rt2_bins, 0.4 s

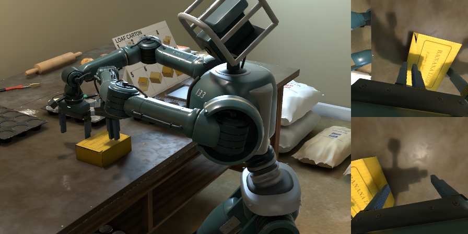R 559 -252 52, 2 0 -100, 86 -51 2, 104. L 407 -159 86, -7 3 -100, 86 -51 -7, 12. Base. Camera 142 1537 851, 3 -93 -38, -100 -4 0

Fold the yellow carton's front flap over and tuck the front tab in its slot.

0 141 120 171 128 128 128 14 121 133 165 121 116 128 93 128 128 128
